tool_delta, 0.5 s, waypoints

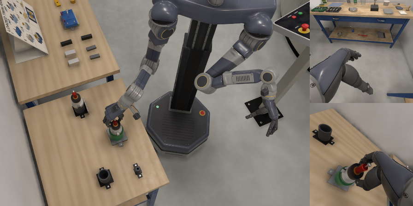R -128 1392 635, -1 100 0, -92 -1 -40, 35, tips 12 21 124, 24 75 125, 5 67 124, -10 43 56, -22 42 51. L 541 1212 554, -43 83 -35, -74 -10 66, 96, tips 15 12 123, 21 -106 124, 4 -106 125, -13 -107 122, -28 -104 102. Base. Camera 2366, 5 88 48, 100 -6 0

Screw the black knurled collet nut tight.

R506500476500500490517t502490500i500509500m500512500r500499502l501500500 L500499501500500500500 B500500501
